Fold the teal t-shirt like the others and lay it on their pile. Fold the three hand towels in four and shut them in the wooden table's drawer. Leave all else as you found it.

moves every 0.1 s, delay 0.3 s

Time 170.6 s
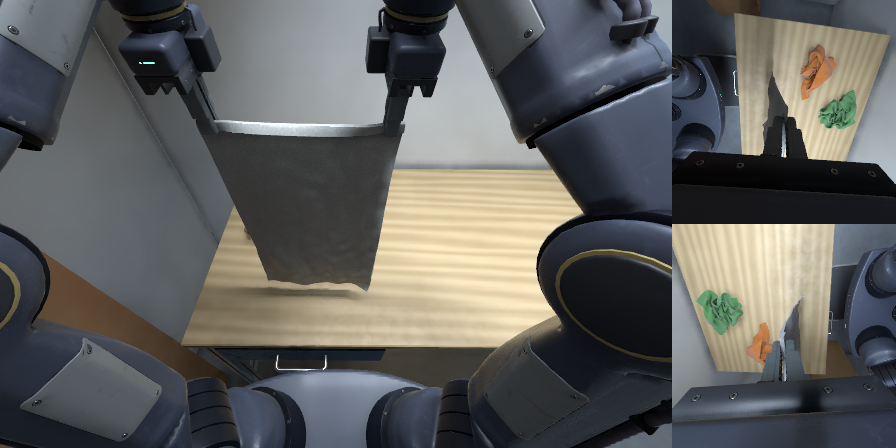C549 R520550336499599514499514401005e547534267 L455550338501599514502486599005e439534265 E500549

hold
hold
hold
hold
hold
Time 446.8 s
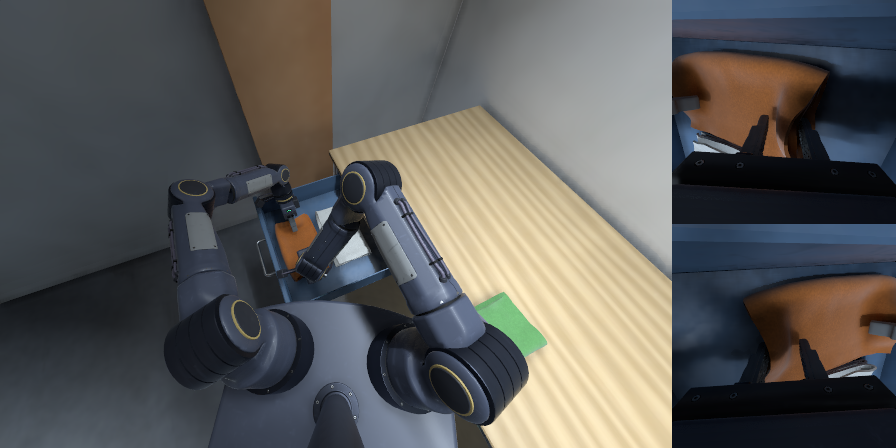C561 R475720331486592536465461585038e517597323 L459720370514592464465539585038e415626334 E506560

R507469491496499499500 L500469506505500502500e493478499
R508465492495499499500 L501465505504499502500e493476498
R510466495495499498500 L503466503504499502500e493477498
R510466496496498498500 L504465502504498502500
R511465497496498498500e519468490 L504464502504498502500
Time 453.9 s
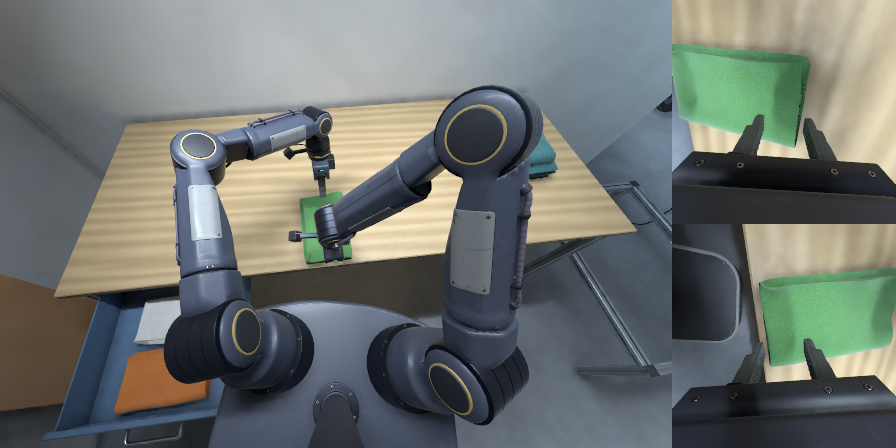C561 R496673326497597522487477597049e543552306 L489672379503597478487523597049e433596340 E506560

R499503499500500500496 L500502499e498506500
R499507499 L499506498500499500500
R498512499500499500500 L498512498
R498515499 L498515498501499500500
R497517499 L499518498501499500500
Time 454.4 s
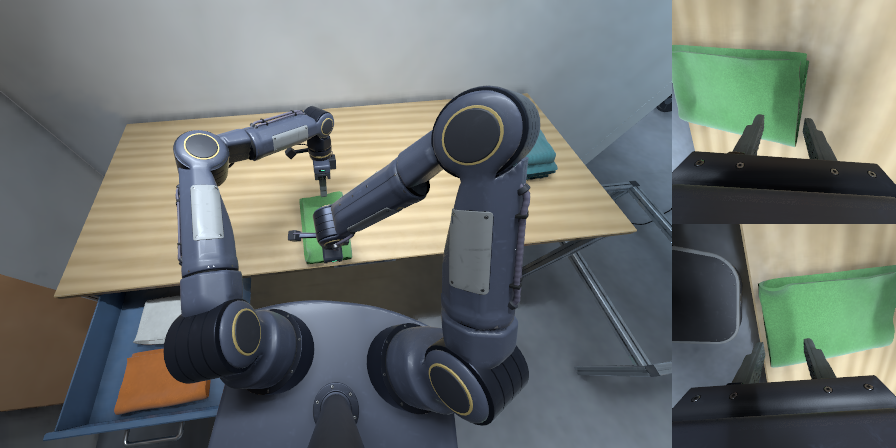C561 R496673326498597522489478597049e542552306 L490673379502597477489523597049e433597340 E506560

R497517498500499501500 L499517498
R498513499 L499514498500499500500
R499508499 L499509498
R500504499
hold
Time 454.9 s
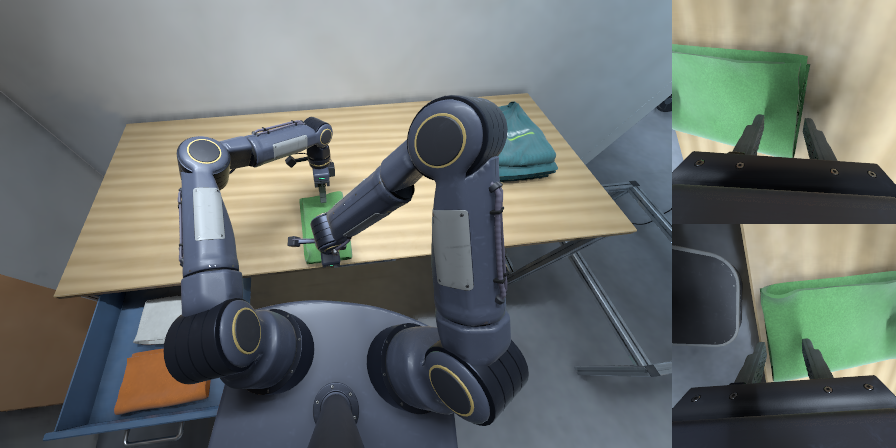C561 R495681326497598522488478597045e537557310 L489681378503597478488522597049e433601340 E506560

hold
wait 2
R500500499 L500500499
R500501499 L500502499
R501502500 L501503498
R501502500 L501503498
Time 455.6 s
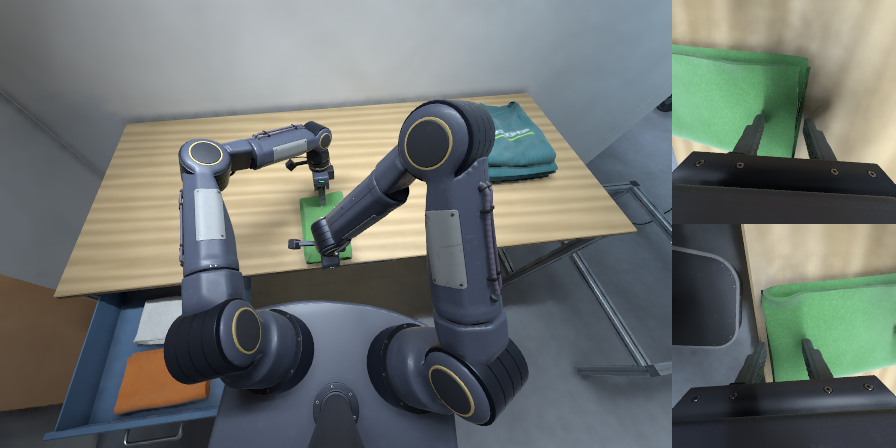C561 R494684326497597522487478597045e535558310 L489684378503597478487522597049e432602340 E506560

R500502500 L501503498
R500502499 L500503498
R500503499 L500503498
L500503498
R501502500 L501503498
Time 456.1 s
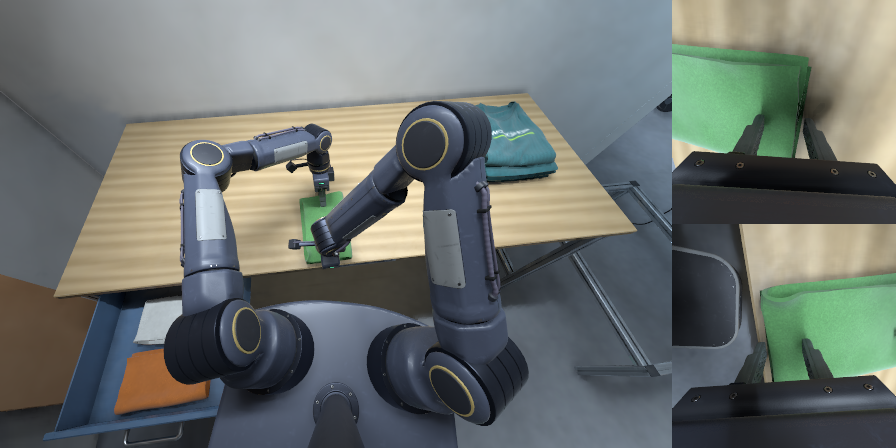C561 R494685326497597522488478597045e534559311 L489686378503597478487522597049e432603341 E506560

R501502500 L501503498
R501502500 L501503498
R500502500
R500502500 L500502498500500500493
R501502500
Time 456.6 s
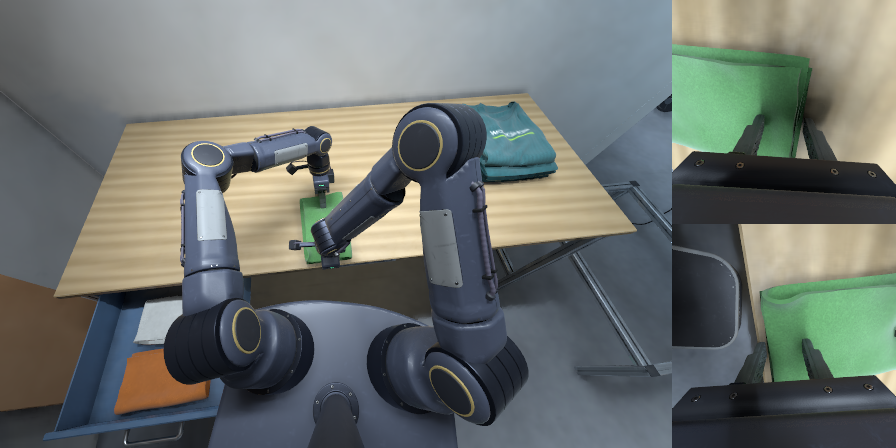C561 R494687326497597522487478597045e533560312 L489688377503597478487522597049e432604341 E506560

R501502500 L501503498
L501503498500500500504
L500502499
R500502500
R500502499500500500493 L500502498500500500494
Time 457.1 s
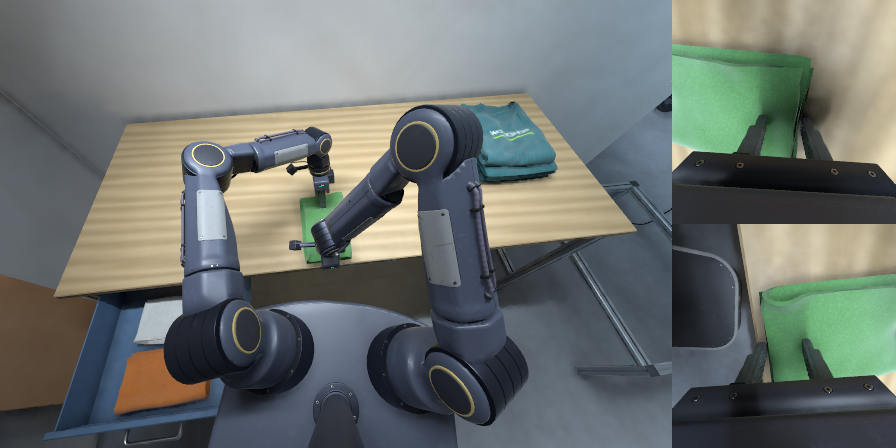C561 R494687327496597522487478597045e533561312 L489688377503597478487523597043e432604341 E506560

L501503497499500500500
R501502500501500500490 L501502495497500500490
R500502502503500500490 L501502494496500499490
R500501503504500500490 L501502495497500499490
R500501502504500500490 L500502496497500500490
R500501503504500501490 L501501494496500500490
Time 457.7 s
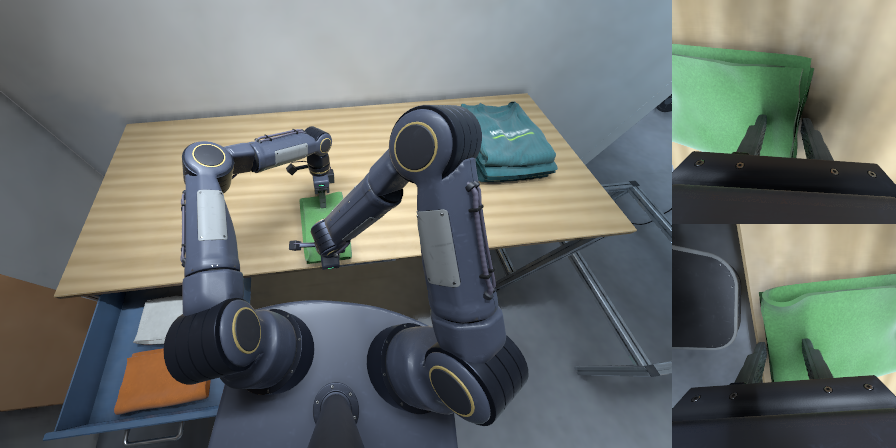C561 R494688327496597523487477597043e532561312 L489688377503597476487525596039e433605341 E506560

R500501503503500501490 L501501493496500500490
R500500502503500500490 L501501496497500499490
R500500502504500500490 L501502496497500499500
R501501501504500501490 L501501495497500500490
R501501502504500501491 L501501494497500500500
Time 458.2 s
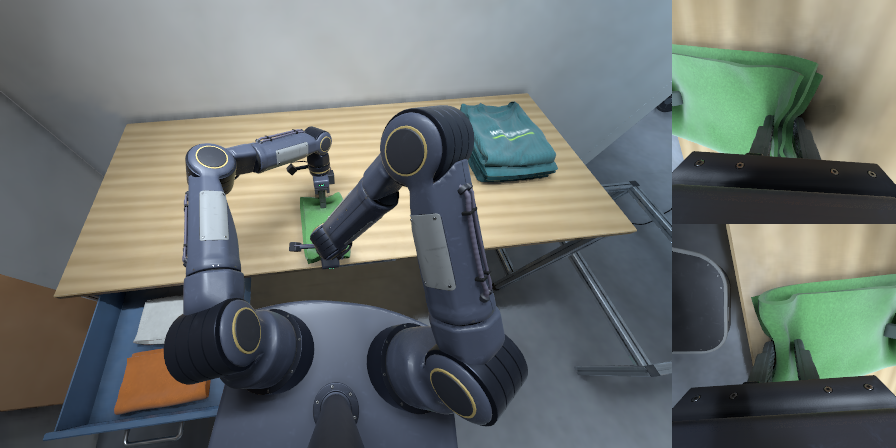C561 R494688329496595530488470595025e529561310 L489688375504595469487531594025e434606341 E506560

R501501502503500500492 L501501495497500500490
R500501503503500500492 L501501495497500500490
R501501503503500501492 L501501495497500500491
R501501501 L500501497499500500491
L500502498500500500492
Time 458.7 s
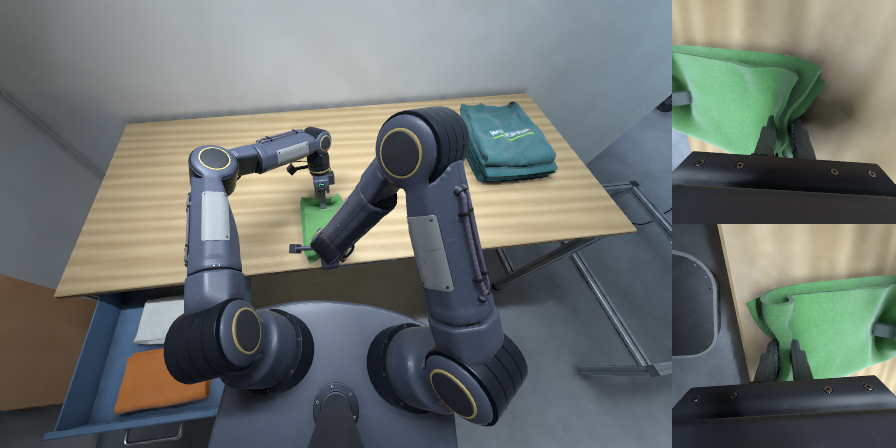C561 R493687331495593536487463592016e528561310 L490688373505593464488537592017e434608342 E506560

hold
R501502500 L500502498
L500503498
hold
hold
hold
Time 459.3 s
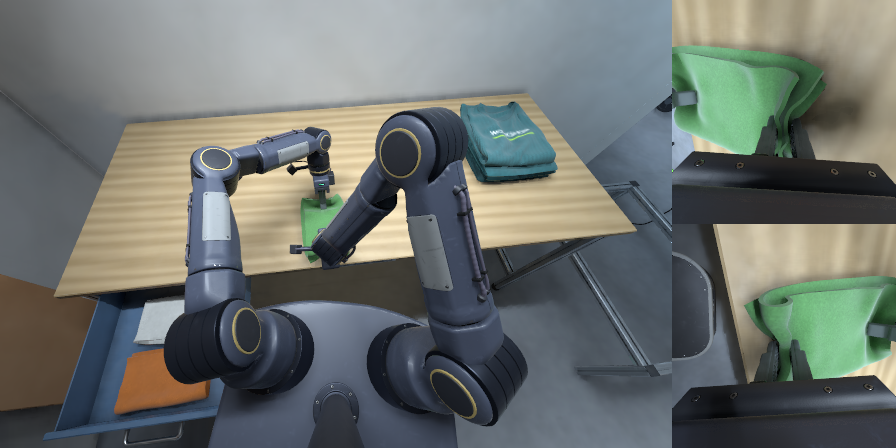C561 R493687332494592539488461591015e528561311 L490688372505592462488539591017e435608342 E506560

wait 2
R501498500500501499500 L500498497
R500494500 L500494497500501500500
R500488501500502500500 L500487497500502500500
R500483501500503500500 L499482497500502500500
R500480500 L497480497
R499480499500499499500 L495480496
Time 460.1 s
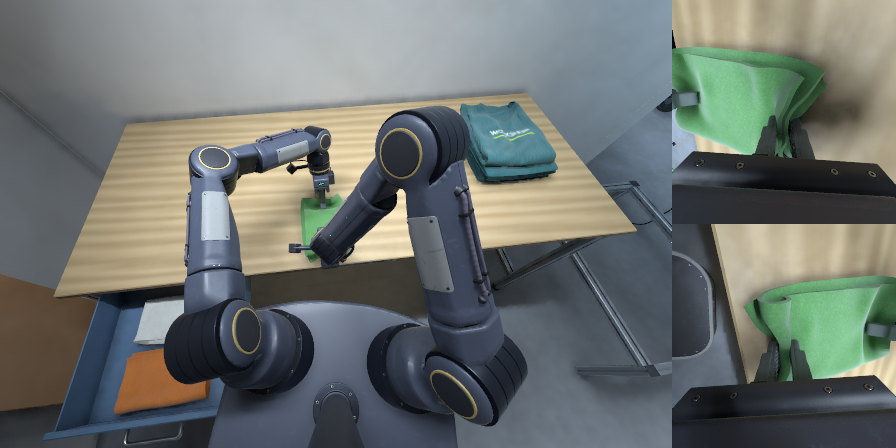C561 R493685332495592539488461591015e527560309 L490686372505592461488539591016e434607341 E506560

R498482499500497500500 L494480495500497500500
R497482499501495500500 L492481496500495500500
R497482498501494500500 L490482496500494500500
R497483498500494500500 L489483495499494500500
R498484498500494500500 L489483495499494500500e485492493
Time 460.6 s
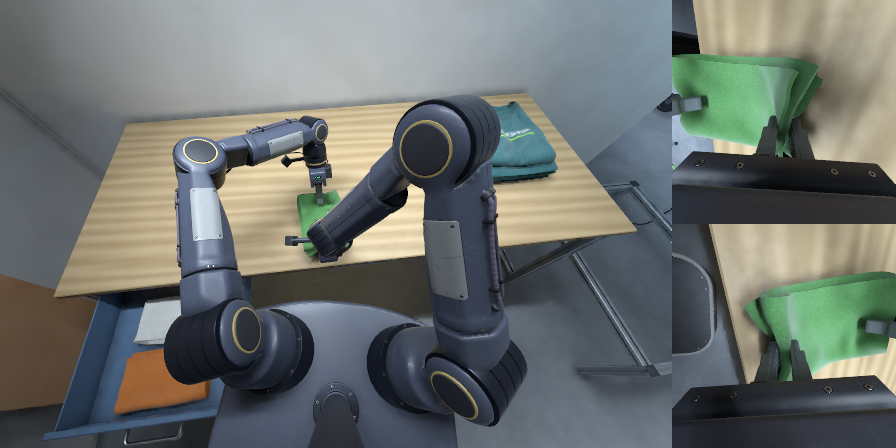C561 R493676332495592538487461591015e531553304 L487676370506592462487538591015e431600340 E506560

R498484498500494500500 L490483495500494500500e486493494
R498486498500495500500 L492486496500495500500
R499490498500497500500 L495490496
L498495498500499501500
R500499499 L500498499500499501500
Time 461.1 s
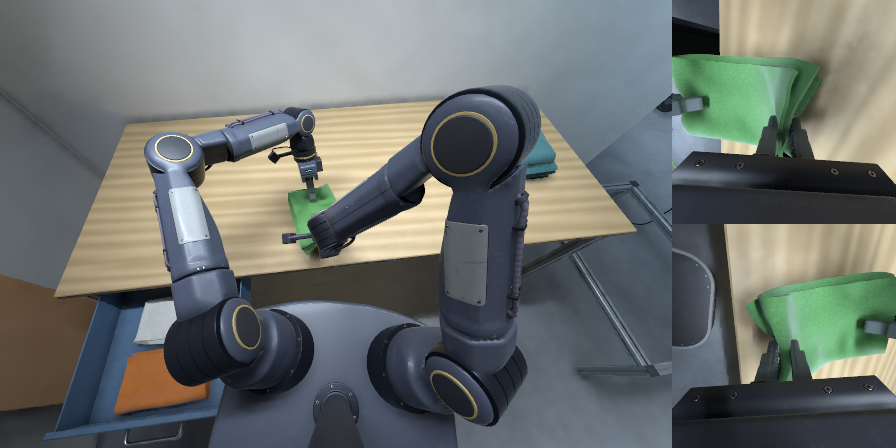C561 R491667331491592538477461589014e537548300 L481667368510592463477539589015e423595336 E506560

hold
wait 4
L501500499
hold
hold
hold
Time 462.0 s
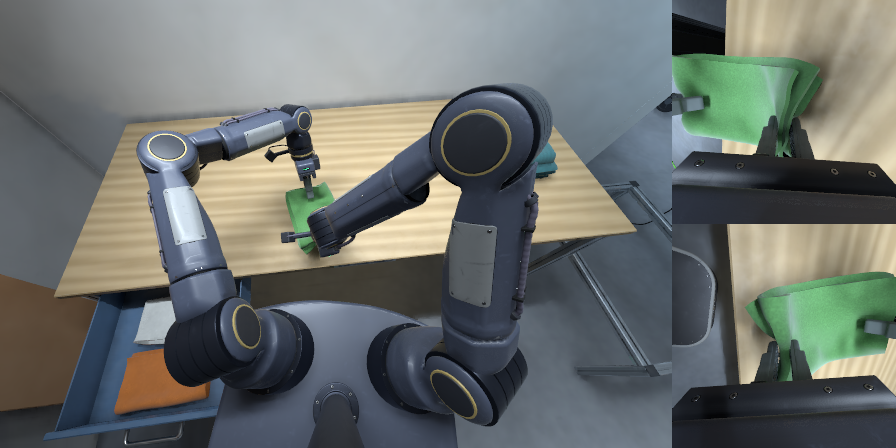C561 R490665331490592537476461589014e539547299 L480666368510592462475539589015e421593335 E506560

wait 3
B500500504
B501500511
B501500519
B501501528
B502501536
B503501543
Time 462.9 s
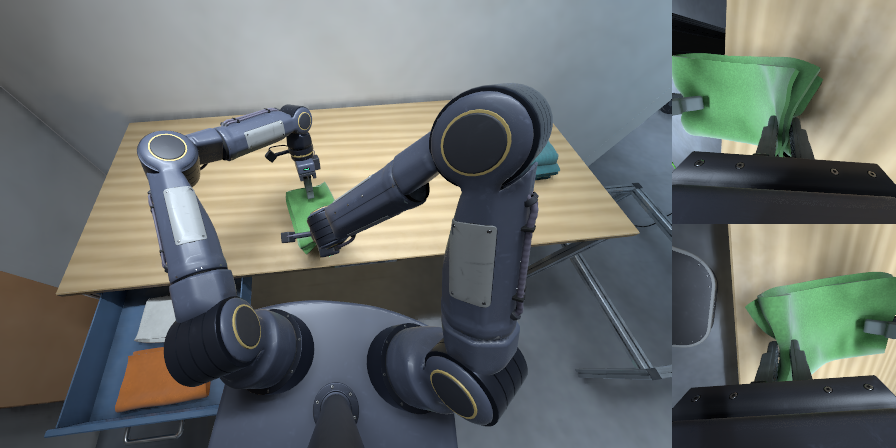C561 R490665331490592538476461589014e539547299 L480666368510592462475539589015e421593335 E506560

R501500499500499500500 B503500550
B503501556
B503501564
B503501567
B504501574
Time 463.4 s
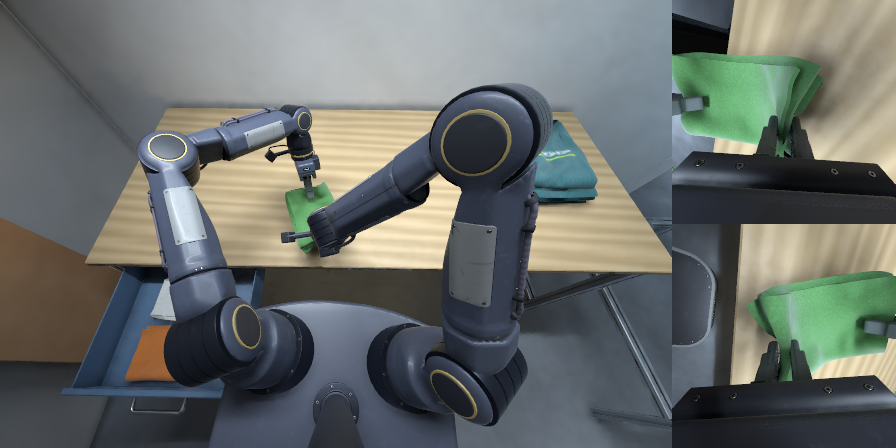C561 R490666331490592537476461589014e539547299 L480666368510592462475539589015e421593335 E506560

B504501577
B504502579
B505502581
B505501585
B504501585
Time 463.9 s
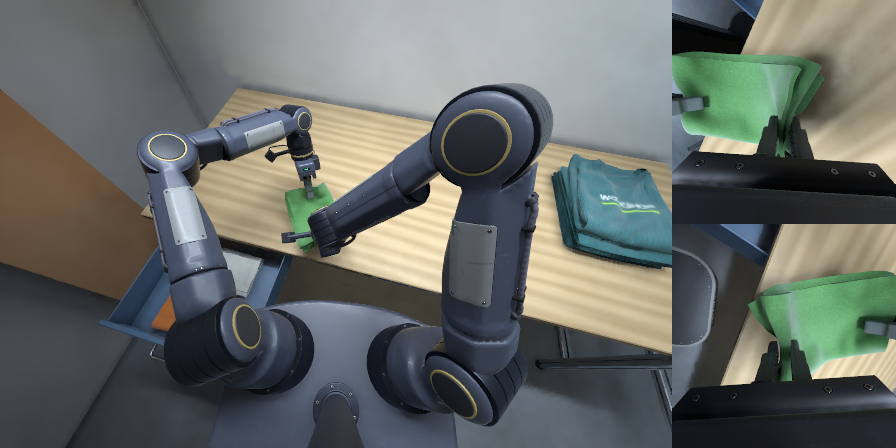C561 R490666331490592537475461589014e539547299 L480666368510592462475539589014e421593335 E506560

B504502584
B505502582
B505501582
B504501579
B503501573
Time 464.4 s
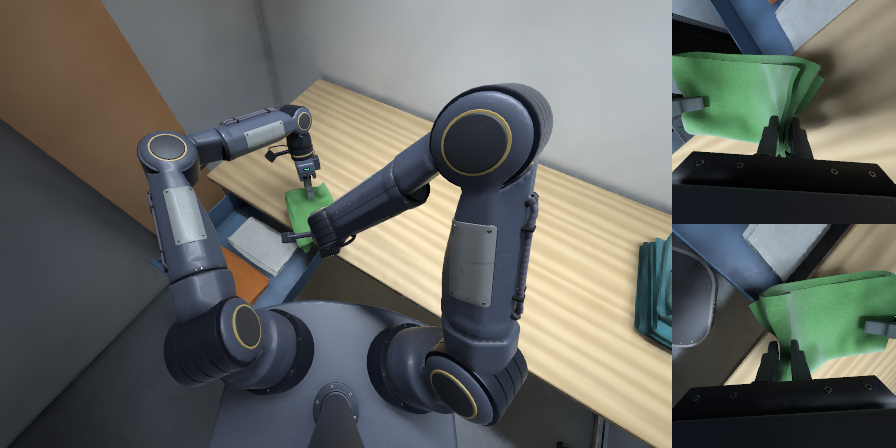C561 R490666331490592537476461589014e537547300 L480666368510592462475539589014e418593333 E506560

B503501568
B504501564
B504501559
B503501553
B502501544
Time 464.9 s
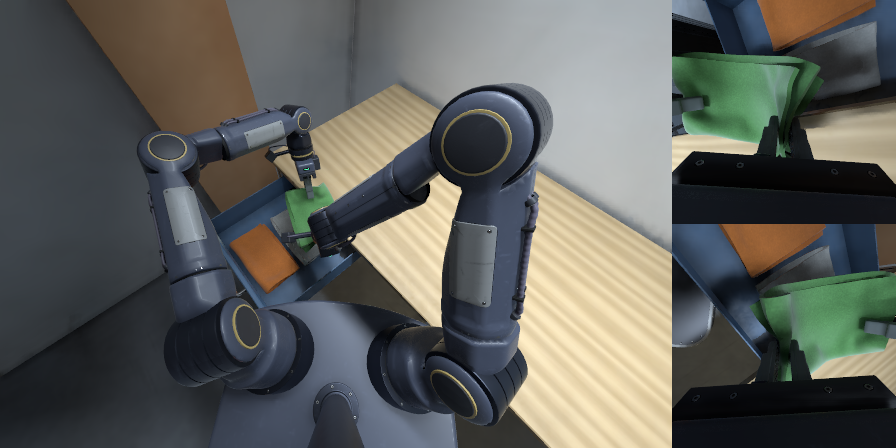C561 R491666331490592537476461589013e539547299 L480666368510592462475539589014e421593335 E506560

B502501538
B502501531
B501500522
R501499499 B501500513
B500500506
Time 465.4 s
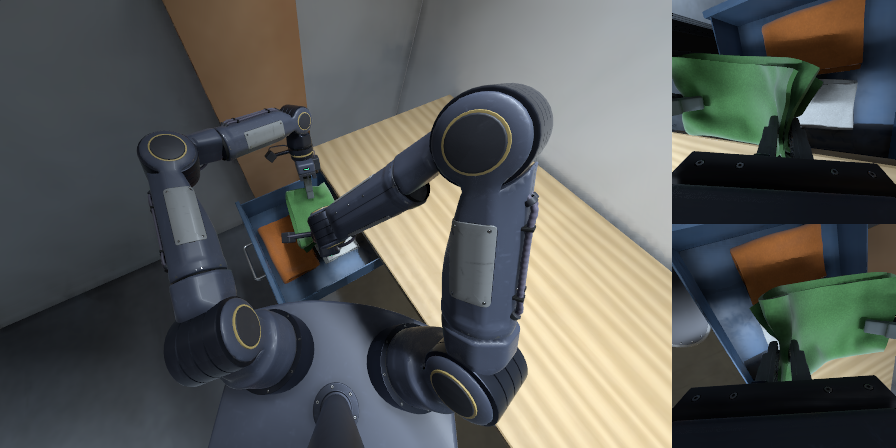C561 R491666331490592537476461589013e539547299 L480666368510592462475539589014e421593335 E506560

hold
hold
hold
hold
hold
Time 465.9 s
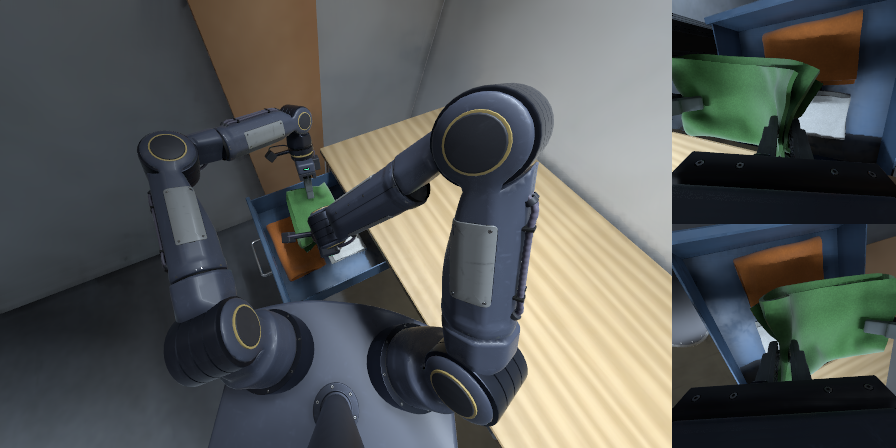C561 R491666331490592537476461589013e539547299 L480666368510592462475539589013e421593335 E506560

hold
hold
hold
hold
hold
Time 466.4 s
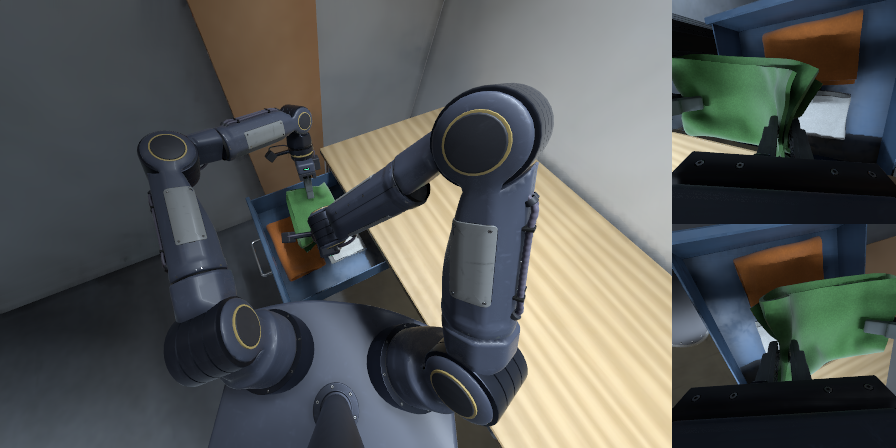C561 R490666331490592537476461589013e539547299 L480666368510592462475539589013e421593335 E506560

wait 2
R498502499500499500500 L498502499500499500500
R496505500500498500500 L494505500
R492510501500497500500 L489509500500498500500
R490513502500497500500 L486512501500497500500
R488514502501497500500 L484514501500496500500
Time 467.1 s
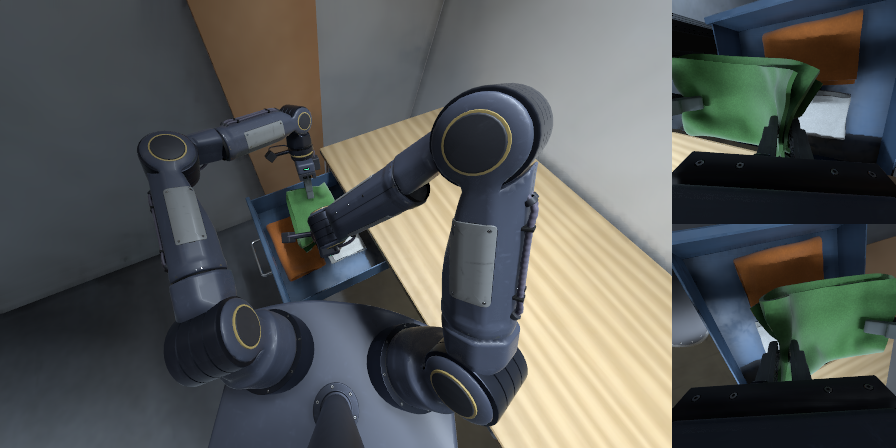C561 R490666331490592537475461589013e539547299 L480666368510592462475539589013e421593335 E506560

R488514501501497500500 L484514501500496501500
R488514501500496500500 L484514500500497501500
R489514502500496500500 L485513501501497500500
R489514503500496500500 L485514501501496500500
R489514502501497500500 L485514501500496500500
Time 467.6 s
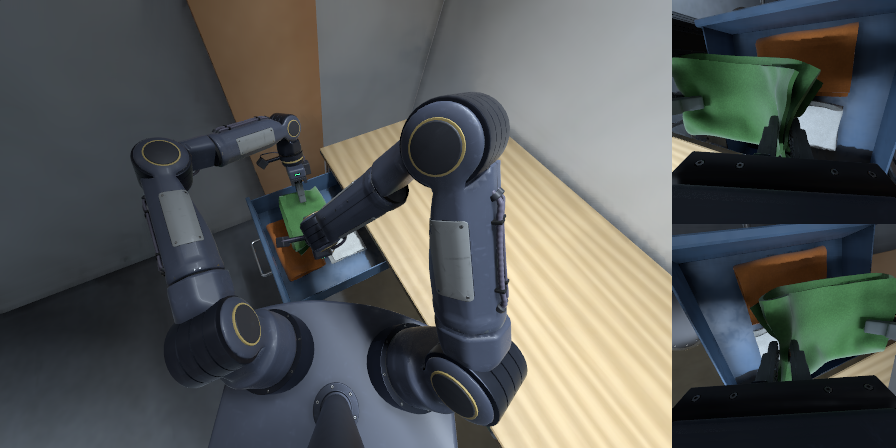C561 R484673333488592537471461587013e532552303 L472673369512592463471539587013e416596334 E506560

R489514501501497501500 L485514501500497500500
R490515501500497501500 L485514501500497500500e492513498
R491515501500497500500 L487515500500497500500
R492516500500497500500 L490516500
R493517499 L492518499500498501500
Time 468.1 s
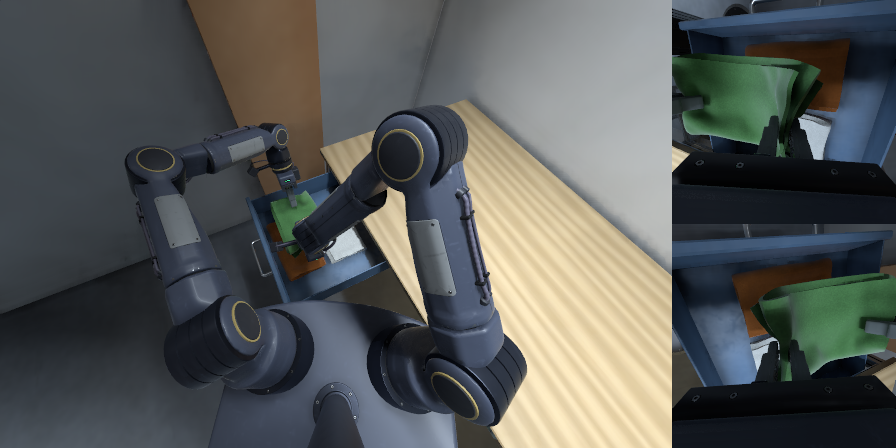C561 R478681334486592536466461586013e525559308 L464681370515592464466539586013e412599332 E506560

R494519499 L493520499
R495520499501499500500 L493520498
R496520499 L494520498
R497520498500499500500 L496519498501499500500
R498521498 L497520498
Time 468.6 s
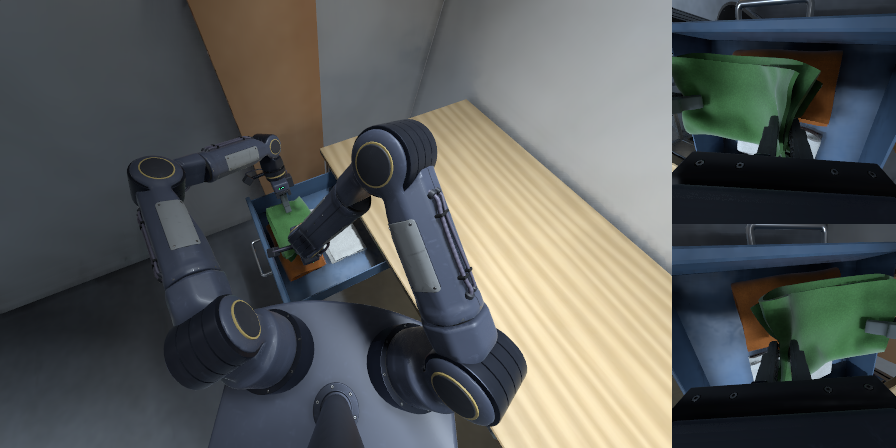C561 R474690335484592535463461585013e520567311 L458691370516592464463539584013e409605331 E506560

R498521499500499500500 L497521499500499500500
R499521499 L498521500
R500521498 L500521500e505518503
R502521498 L501520501e505518502
R503521498 L501520502e506518502
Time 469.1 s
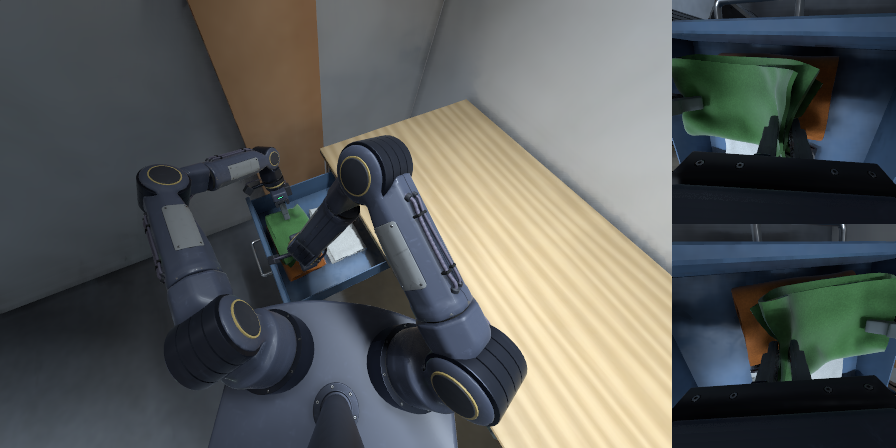C561 R472701335484592535462461584013e515577315 L456701370516592465462539584013e409612332 E506560

R504519498 L501519502
R504516498 L502516501
R503510498 L502510501
R502505498 L502505501
hold
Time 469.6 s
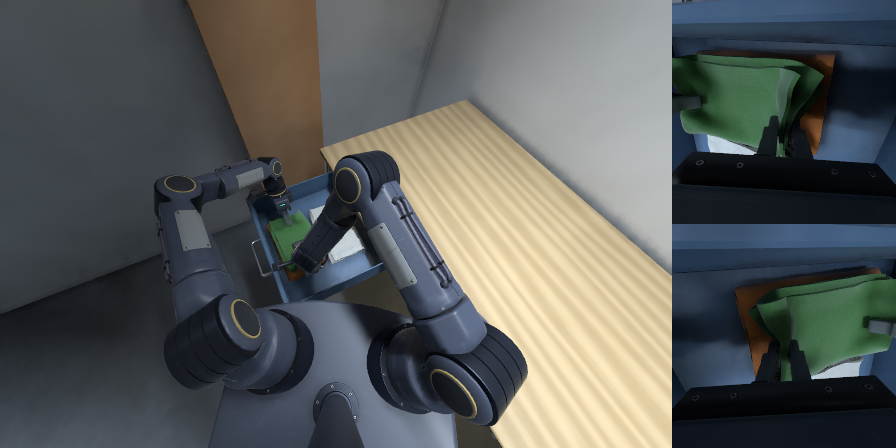C561 R472714334484592535462461584013e514589319 L456714371516592464462539584013e412621333 E506560

hold
hold
R501496499500500500526 L500495500500500500526
R502493498 L500492500
R502494498 L500494500
